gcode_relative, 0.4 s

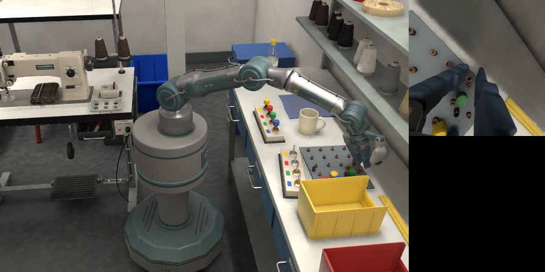R 808 -253 43, 38 12 -92, 65 -74 17, 18. Camera 357 -1580 1025, -10 82 -56, 99 12 0

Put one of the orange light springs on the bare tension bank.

G91 G1 X0.1 Y0.5 Z-11.9 A-0.2 B0.0 C0.0 S18.2
